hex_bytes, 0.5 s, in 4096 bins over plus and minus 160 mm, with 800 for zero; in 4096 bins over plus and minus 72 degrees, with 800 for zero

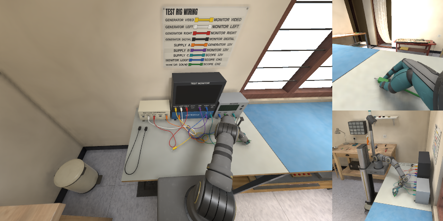R 576 706 405, 73 68 7, 10 0 -99, 1, tips 13 29 104, 13 49 105, 6 37 59. Base. Head -3 45. Camera 718, 0 71 71, 100 0 0

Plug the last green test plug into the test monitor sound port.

9A274E55889C80076CFFF8008008008008008008008007F1800800800800800
